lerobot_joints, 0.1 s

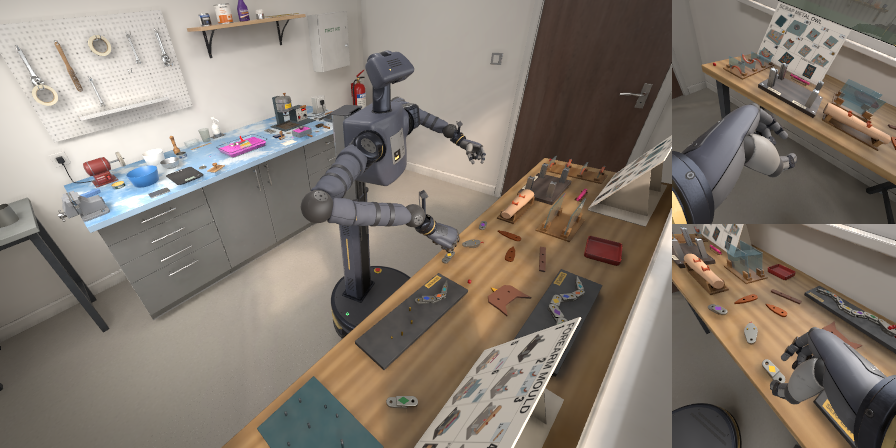R joints 49 86 -74 131 65 -29 48, 398 -231 82, -10 43 -90, 98 22 0, 22, tips 15 21 124, 15 72 125, 6 43 74, -10 40 66, -21 40 59. L joints 98 124 -125 115 138 -20 -8, 359 459 101, 39 -69 -61, -86 -50 1, 15, tips 15 -26 124, 15 -68 126, 7 -43 74, -10 -40 66, -21 -39 60. Torso joints 730. Base. Camera 601 -1178 824, -47 68 -56, 85 52 -9
{"right_j1.pos": 48.8, "right_j2.pos": 86.5, "right_j3.pos": -74.1, "right_j4.pos": 131.1, "right_j5.pos": 64.9, "right_j6.pos": -29.0, "right_j7.pos": 47.7, "right_grip.pos": 23, "right_thumb_x.pos": 15.2, "right_thumb_y.pos": 21.0, "right_thumb_z.pos": 124.0, "right_index_x.pos": 15.3, "right_index_y.pos": 72.3, "right_index_z.pos": 125.0, "right_middle_x.pos": 6.5, "right_middle_y.pos": 43.1, "right_middle_z.pos": 73.8, "right_ring_x.pos": -9.7, "right_ring_y.pos": 40.2, "right_ring_z.pos": 66.1, "right_little_x.pos": -21.2, "right_little_y.pos": 39.6, "right_little_z.pos": 59.0, "left_j1.pos": 98.5, "left_j2.pos": 123.5, "left_j3.pos": -124.6, "left_j4.pos": 114.8, "left_j5.pos": 137.8, "left_j6.pos": -19.5, "left_j7.pos": -8.3, "left_grip.pos": 16, "left_thumb_x.pos": 15.0, "left_thumb_y.pos": -25.7, "left_thumb_z.pos": 124.5, "left_index_x.pos": 14.9, "left_index_y.pos": -68.1, "left_index_z.pos": 125.6, "left_middle_x.pos": 6.7, "left_middle_y.pos": -43.2, "left_middle_z.pos": 73.9, "left_ring_x.pos": -9.9, "left_ring_y.pos": -40.1, "left_ring_z.pos": 65.9, "left_little_x.pos": -21.1, "left_little_y.pos": -38.9, "left_little_z.pos": 59.6, "t1.pos": 729.7, "forward.pos": 0.0, "left.pos": 0.0, "turn_left.pos": 0.0}

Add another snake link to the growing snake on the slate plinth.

{"right_j1.pos": 44.0, "right_j2.pos": 85.2, "right_j3.pos": -73.7, "right_j4.pos": 134.1, "right_j5.pos": 38.4, "right_j6.pos": -29.9, "right_j7.pos": 81.3, "right_grip.pos": 23, "right_thumb_x.pos": 15.3, "right_thumb_y.pos": 20.9, "right_thumb_z.pos": 124.0, "right_index_x.pos": 15.3, "right_index_y.pos": 72.2, "right_index_z.pos": 124.9, "right_middle_x.pos": 6.5, "right_middle_y.pos": 43.2, "right_middle_z.pos": 74.0, "right_ring_x.pos": -9.8, "right_ring_y.pos": 40.3, "right_ring_z.pos": 66.3, "right_little_x.pos": -20.9, "right_little_y.pos": 39.6, "right_little_z.pos": 59.1, "left_j1.pos": 98.5, "left_j2.pos": 123.6, "left_j3.pos": -124.6, "left_j4.pos": 114.8, "left_j5.pos": 137.8, "left_j6.pos": -19.5, "left_j7.pos": -8.3, "left_grip.pos": 16, "left_thumb_x.pos": 14.9, "left_thumb_y.pos": -25.8, "left_thumb_z.pos": 124.5, "left_index_x.pos": 14.8, "left_index_y.pos": -68.3, "left_index_z.pos": 125.6, "left_middle_x.pos": 6.6, "left_middle_y.pos": -43.5, "left_middle_z.pos": 73.4, "left_ring_x.pos": -10.0, "left_ring_y.pos": -40.1, "left_ring_z.pos": 65.9, "left_little_x.pos": -21.5, "left_little_y.pos": -39.0, "left_little_z.pos": 59.1, "t1.pos": 729.7, "forward.pos": 0.0, "left.pos": 0.0, "turn_left.pos": 0.0}
